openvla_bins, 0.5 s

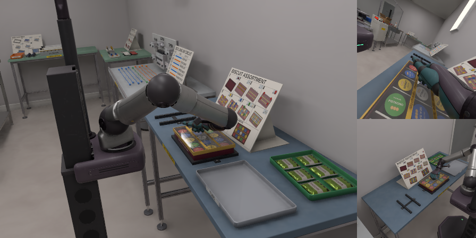R 75 79 1444, -28 75 60, -31 -66 68, 0, tips 65 96 79, 22 60 90, 5 62 95, -12 57 90, -29 52 78. Base. Camera 1460, -7 -94 -34

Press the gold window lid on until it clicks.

129 142 132 128 128 128 0 128 128 128 128 128 128 128 128 128 128 128 129 128 128 128 128 128 128
